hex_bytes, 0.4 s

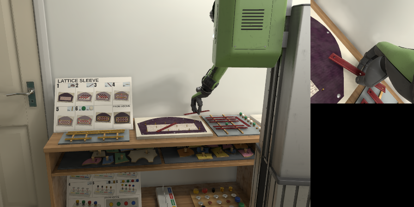R 244 486 1543, 2 100 -1, -44 1 90, 15, tips 15 31 125, 23 61 125, 6 61 125, -10 40 63. Base. Camera 548, 0 27 96, 100 0 0

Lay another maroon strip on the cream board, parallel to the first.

C4573F7E681E7F856DFE0800800800800800800800800800800800800800800800
